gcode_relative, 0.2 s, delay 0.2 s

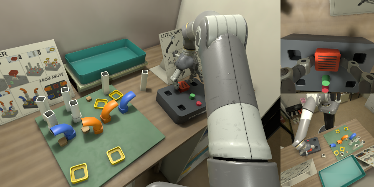R 746 37 96, -10 -8 -99, 63 -78 0, 58, tips 0 -42 176, 30 116 164, 0 40 178, -30 115 164. Camera -29 191 706, 73 6 -69, 16 -98 8

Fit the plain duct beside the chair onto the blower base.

G91 G1 X0.7 Y3.1 Z20.0 A0.0 B0.0 C0.0 S68.8
M100 (index) 0.0 6.9 -4.4
M100 (middle) 0.0 1.7 0.0
M100 (ring) 0.0 6.4 -4.6
